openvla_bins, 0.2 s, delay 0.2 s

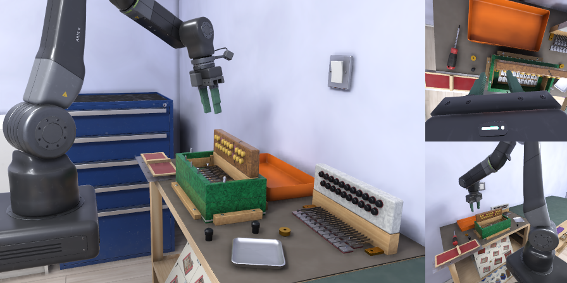R -1 -97 1111, 19 95 23, 54 10 -84, 46. Base. Camera 387, 1 -97 -23

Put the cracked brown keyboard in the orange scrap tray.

138 133 109 136 196 153 107 128 128 128
